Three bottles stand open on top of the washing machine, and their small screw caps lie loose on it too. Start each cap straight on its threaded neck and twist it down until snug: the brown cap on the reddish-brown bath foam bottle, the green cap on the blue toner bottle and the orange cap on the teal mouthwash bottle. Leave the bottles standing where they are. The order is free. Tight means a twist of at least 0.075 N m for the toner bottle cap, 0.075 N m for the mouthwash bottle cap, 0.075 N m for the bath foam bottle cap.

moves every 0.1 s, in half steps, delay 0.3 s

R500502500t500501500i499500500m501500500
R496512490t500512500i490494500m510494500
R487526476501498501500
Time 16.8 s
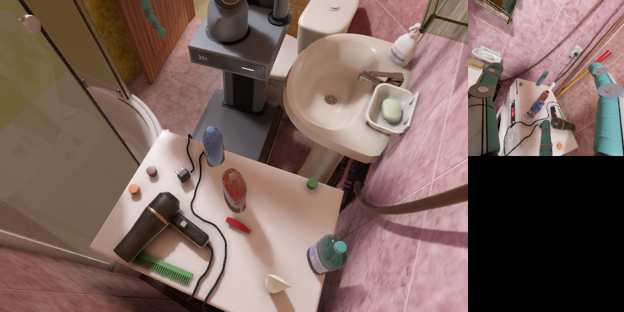C561 R464589399570507429429496429142t500418647i571541647m429541647e469526461

R482538464504492510500t500511499i491495499m509495499
R479540458510482524500t500507499i491495499m509495499
R483538459518474536500t500506500i490495500m510495500
R485534461522470546500t500505500i490494500m510494500
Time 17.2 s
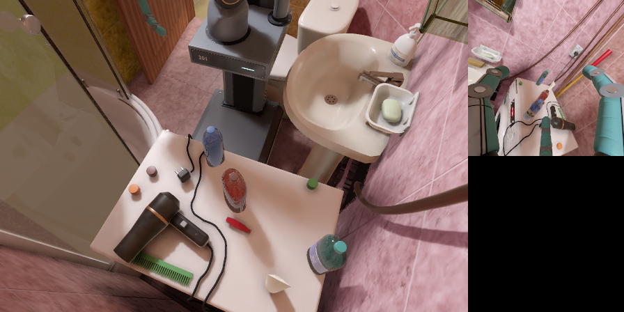C561 R463591397571507430430496429126t500429647i561535647m439535647e467527460

R489534462524472550500t500506500i489494500m511494500
R489534462527474553500t500507500i490494500m510494500
R491536463527478556500t500508500i490494500m510494500
R491536463527480556500t500508500i490494500m510494500
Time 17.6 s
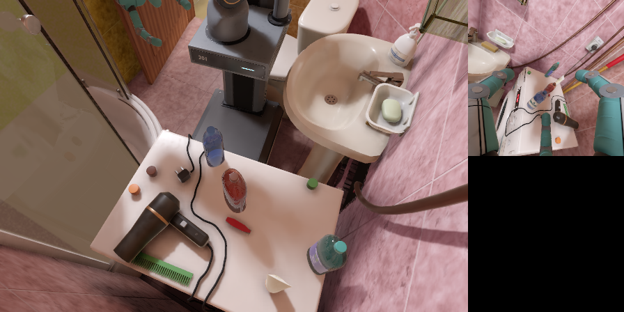C561 R460597391576527442442490419105t500437647i551529647m449529647e464528455

R492538465527484556500t500508500i490494500m510494500
R492542465527488559500t500509500i490494500m510494500
R492546465526492560500t500510500i491495500m509495500
R492548465524496562500t500512500i496497500m504497500
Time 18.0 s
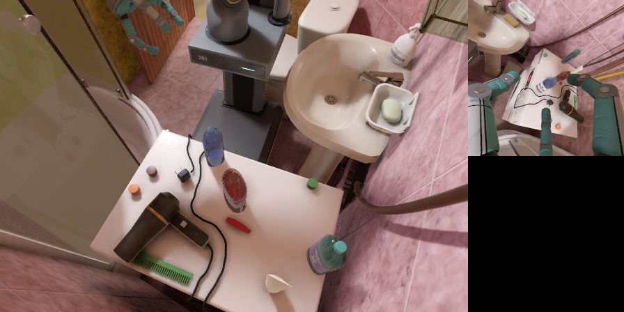C561 R459604386570557458456488411080t500446646i539523647m461523647e468528452

R491552466521500562500t500512500i497498500m503498500
R491556466518504562500t500501500m502499500
R489560468511508563500t500508498i485492496m515492496
R489564468507512565500t500505500i499500500m501500500
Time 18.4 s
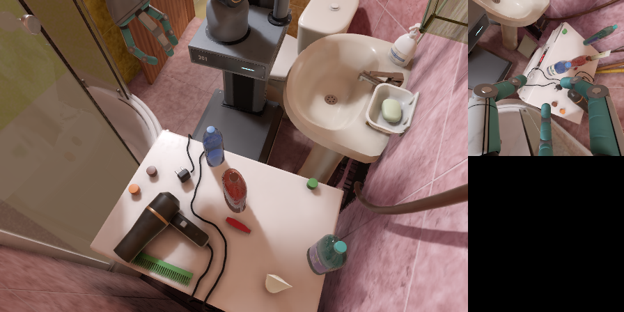C561 R457612381550582471465489407058t500459647i530517647m470517647e474527450

R486568468499514562500t500513497i487493495m513493495
R486572468493516557500t500501501i506503502m494504502
R484572468484516551500
R481572471478518543500
